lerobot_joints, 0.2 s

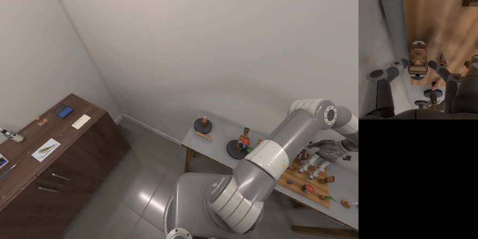R joints 40 72 -51 69 34 92 81, 364 -565 917, 12 23 -97, -91 42 -1, 51, tips 0 -38 176, 30 125 157, 0 36 178, -30 124 157. Torso joints 861. Base. Camera 12 161 1719, 57 4 -82, 7 -100 0
{"j1.pos": 40.3, "j2.pos": 71.8, "j3.pos": -50.5, "j4.pos": 69.3, "j5.pos": 33.9, "j6.pos": 91.7, "j7.pos": 81.2, "grip.pos": 34, "thumb_x.pos": 0.0, "thumb_y.pos": -38.3, "thumb_z.pos": 176.1, "index_x.pos": 30.3, "index_y.pos": 124.6, "index_z.pos": 156.9, "middle_x.pos": 0.0, "middle_y.pos": 36.1, "middle_z.pos": 178.2, "ring_x.pos": -30.3, "ring_y.pos": 124.5, "ring_z.pos": 157.0, "t1.pos": 860.6, "forward.pos": 0.0, "left.pos": 0.0, "turn_left.pos": 0.0}

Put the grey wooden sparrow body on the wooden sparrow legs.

{"j1.pos": 40.3, "j2.pos": 71.8, "j3.pos": -50.5, "j4.pos": 69.3, "j5.pos": 33.9, "j6.pos": 91.7, "j7.pos": 81.2, "grip.pos": 28, "thumb_x.pos": 0.0, "thumb_y.pos": -33.4, "thumb_z.pos": 176.1, "index_x.pos": 30.3, "index_y.pos": 124.7, "index_z.pos": 156.9, "middle_x.pos": 0.0, "middle_y.pos": 31.2, "middle_z.pos": 178.2, "ring_x.pos": -30.3, "ring_y.pos": 124.5, "ring_z.pos": 156.9, "t1.pos": 860.6, "forward.pos": 0.0, "left.pos": 0.0, "turn_left.pos": 0.0}
